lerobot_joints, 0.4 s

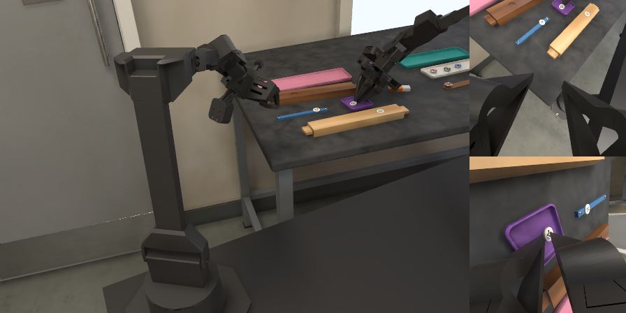R joints 20 28 97 54 45 -5, 500 -191 21, 13 65 -75, 16 73 66, 9. L joints 35 6 104 33 43 125, 405 135 138, 19 -58 -79, -95 -32 0, 40. Camera -445 529 626, 78 -27 -56, -38 -92 -9
{"right_j1.pos": 19.6, "right_j2.pos": 28.1, "right_j3.pos": 97.2, "right_j4.pos": 53.7, "right_j5.pos": 44.5, "right_j6.pos": -4.9, "right_grip.pos": 13, "left_j1.pos": 35.2, "left_j2.pos": 6.4, "left_j3.pos": 103.7, "left_j4.pos": 32.7, "left_j5.pos": 42.6, "left_j6.pos": 124.7, "left_grip.pos": 60}

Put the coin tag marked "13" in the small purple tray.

{"right_j1.pos": 18.5, "right_j2.pos": 27.2, "right_j3.pos": 98.4, "right_j4.pos": 54.0, "right_j5.pos": 44.9, "right_j6.pos": -6.1, "right_grip.pos": 13, "left_j1.pos": 35.2, "left_j2.pos": 6.4, "left_j3.pos": 103.7, "left_j4.pos": 32.7, "left_j5.pos": 42.6, "left_j6.pos": 124.7, "left_grip.pos": 60}
